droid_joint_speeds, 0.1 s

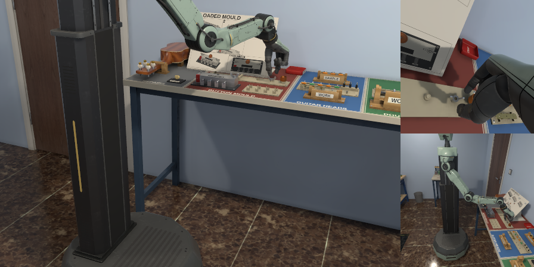R joints -63 35 66 1 -63 -2, 395 657 59, 0 0 -100, 44 90 0, 14, tips 19 33 148, 20 80 150, 8 52 89, -13 49 80. Torso joints 682. Base. Camera 758 -1225 555, -33 86 -40, 93 36 2

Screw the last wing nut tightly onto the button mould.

[-0.05, 0.03, -0.22, -0.03, 0.19, 0.05, 0.88, 0.000, 0.000, 0.000, 0.000, 0.000, 0.000, 0.000, 0.000, 0.000, 0.000, 0.000, 0.000, 0.000, 0.000, 0.000, 0.00]
